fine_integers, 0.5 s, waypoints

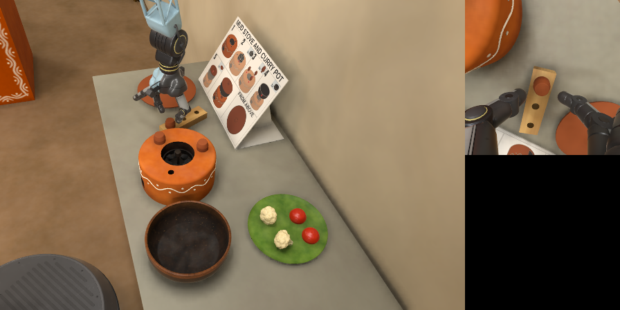R 685 -81 88, 0 3 -100, -1 100 3, 51, tips 0 -38 176, 30 125 157, 0 36 178, -30 124 158. Base. Camera -23 -756 923, 60 34 -73, 58 -81 9
68492,-8112,8786,-103,31407,472,5059,0,-3824,17594,3034,12494,15679,0,3565,17823,-3034,12368,15773,0,0,0

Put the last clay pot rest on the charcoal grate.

68464,-8124,5358,-104,31395,467,3953,0,-3115,17595,3034,12499,15702,0,2809,17823,-3034,12392,15772,14,-1,-2
